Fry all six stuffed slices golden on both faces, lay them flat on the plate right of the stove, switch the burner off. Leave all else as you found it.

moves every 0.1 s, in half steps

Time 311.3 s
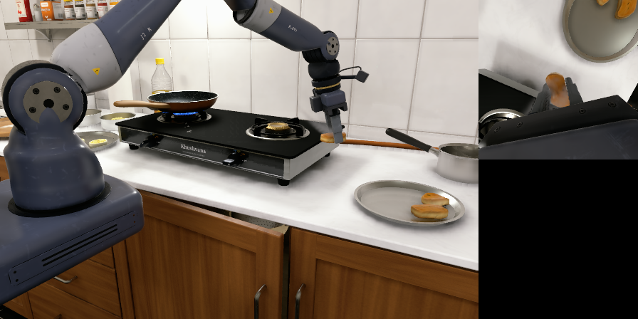C519 R566571478524597502508500400031e488473437

R584546427501518498500
R581544430500518500500
R572538437498518499500
R560530448499514497500
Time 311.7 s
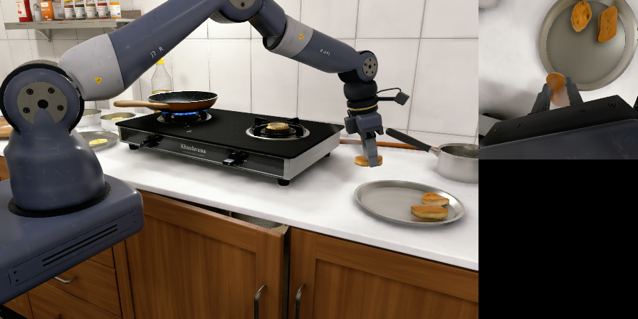C519 R584581463523597499494500400031e500487431

R543522462501510498500
R527512476500506500500
R511504488
R502500496
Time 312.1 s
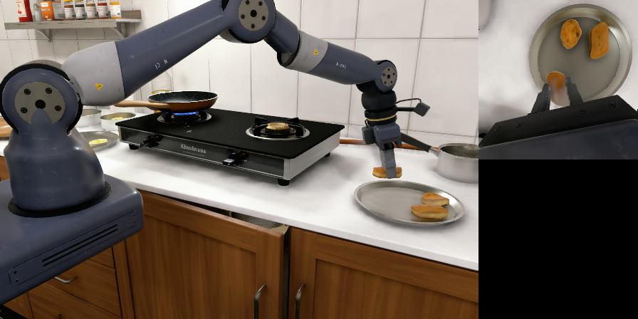C519 R591585457524597497489500401031e504494429

hold
hold
hold
hold
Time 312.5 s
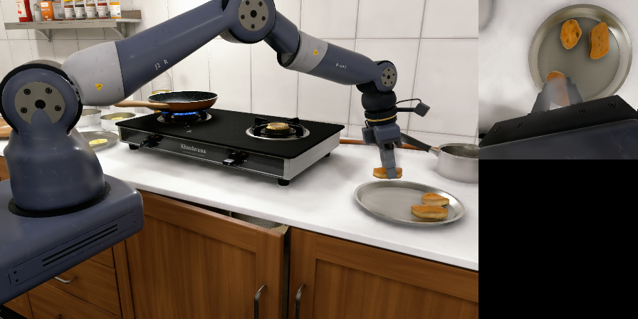C519 R591585457524597497489500401031e504494429

R495498502
hold
R496498500
hold
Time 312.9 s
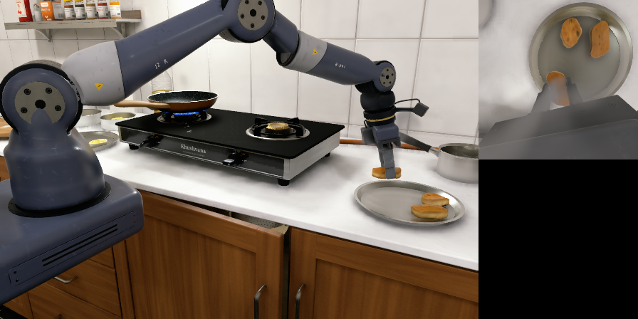C519 R591585457524597497489500401031e504494429

hold
R498508499
R498522499
R498536499
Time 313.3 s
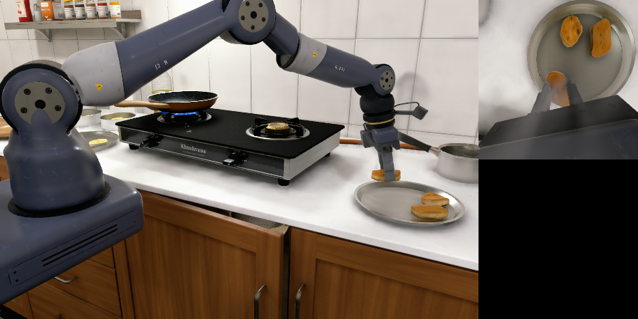C519 R591588457524597497489500401031e505495429

R498542499
R498536499
R498522499501500498515
R498508499
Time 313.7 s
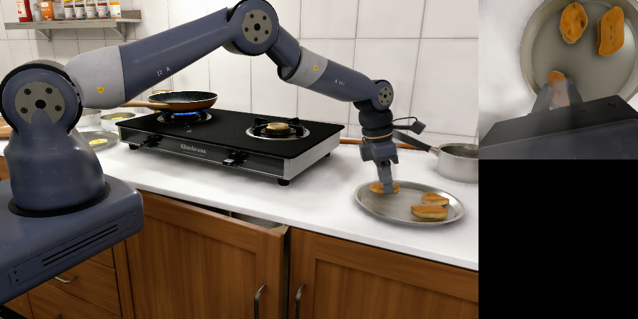C519 R591595457524597498489500401034e506499430

hold
hold
hold
hold
